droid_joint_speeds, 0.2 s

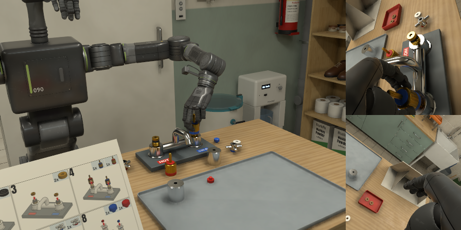R joints 138 4 -75 65 -90 107 -118, 436 39 1340, 0 0 -100, 100 0 0, 96, tips 15 -12 123, 21 106 124, 4 106 125, -13 107 122, -28 104 102. L joints 106 76 -105 86 125 -66 -60, 463 408 942, 0 0 -100, -46 89 0, 26, tips 14 -25 124, 25 -66 125, 7 -67 125, -10 -43 56, -22 -42 51. Torso joints 261. Camera 1453 -176 1402, -84 43 -34, 46 88 -4

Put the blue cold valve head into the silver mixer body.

[0.00, 0.00, 0.00, 0.01, 0.00, 0.00, 0.01, 0.00, 0.000, 0.000, 0.000, 0.000, 0.000, 0.000, 0.000, 0.000, 0.000, 0.000, 0.000, 0.000, 0.000, 0.000, 0.000, -0.25, -0.57, 0.16, -0.86, 0.46, -1.14, -1.75, 0.89, 0.002, 0.024, 0.015, 0.000, -0.014, 0.005, -0.001, -0.018, 0.008, 0.000, 0.000, 0.000, 0.000, 0.000, 0.000, 0.000]
